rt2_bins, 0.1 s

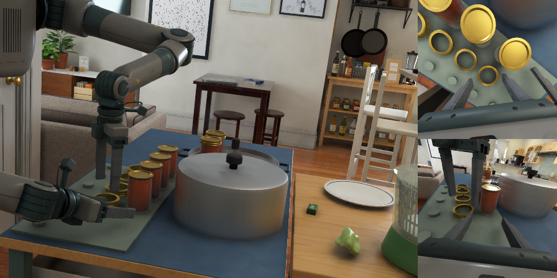R 616 -2 42, -5 94 -34, 100 5 0, 86. L 525 58 72, 0 0 -100, 93 -38 0, 86. Base. Camera 1390 -833 535, -51 82 -25, 83 55 10

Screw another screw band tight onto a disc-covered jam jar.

0 128 128 128 128 128 128 85 128 127 122 128 128 128 85 128 128 128
